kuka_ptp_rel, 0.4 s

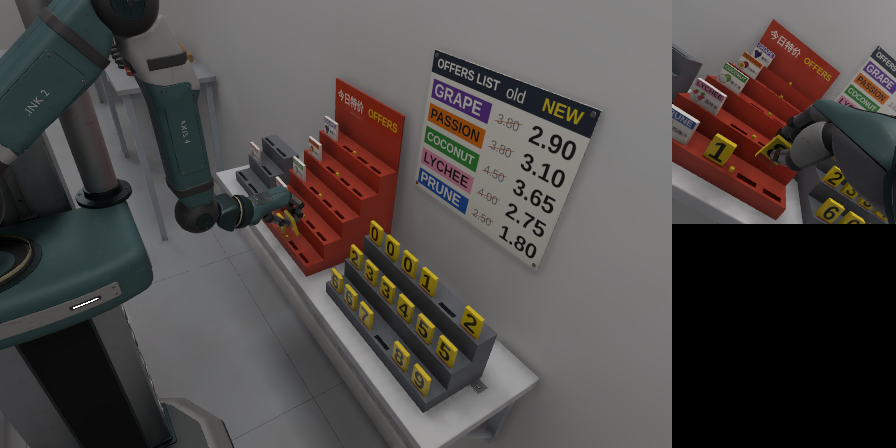R joints -96 44 135 -68 9, -16 508 117, -15 51 -84, 3 86 52, 4, tips 15 37 124, 24 56 126, 6 56 125. Torso joints 665. Base. Camera 702 175 688, -68 43 -60, 52 85 2

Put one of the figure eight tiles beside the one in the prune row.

PTP_REL {A1 -0.37, A2 9.02, A3 -3.16, A4 -9.67, A5 0.68}
GRIP(0.0)
